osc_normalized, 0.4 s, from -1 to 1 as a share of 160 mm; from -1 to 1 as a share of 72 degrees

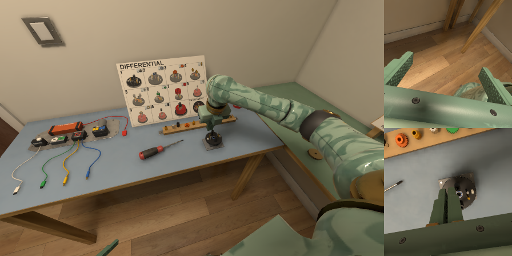R 515 -300 892, 19 -4 -98, -20 -98 0, 3. L 290 135 698, 45 -73 -52, -82 -57 9, 110. Base. Camera 159 -36 1324, 63 -32 -71, -45 -89 0

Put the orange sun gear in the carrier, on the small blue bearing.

[0.272, 0.165, -0.038, -0.042, -0.216, -0.002, 0.60, 0.000, 0.000, 0.000, 0.000, 0.000, 0.000, -1.00, 0.000, 0.000, 0.000]
